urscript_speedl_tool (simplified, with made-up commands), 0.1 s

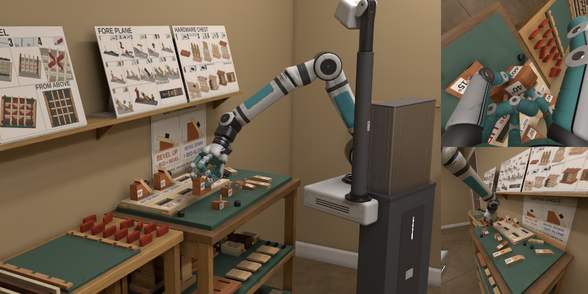R -69 542 1871, -42 74 -52, -84 -9 54, 33, tips 0 -23 146, 110 -35 131, 15 20 146, -14 20 147, 20 6 93. Base. Camera 1473, 0 22 98, 100 0 0

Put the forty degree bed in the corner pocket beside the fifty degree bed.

speedl(in_tool([-0.141, 0.154, -0.097, -0.09, 0.01, -0.03]), a=5)
rq_move(226)
set_thumb([0.000, 0.000, 0.000])
set_index([0.000, 0.000, 0.000])
set_middle([0.000, 0.000, 0.000])
set_ring([0.000, 0.000, 0.000])
set_little([0.000, 0.000, 0.000])
set_base([0.000, 0.000, 0.00])
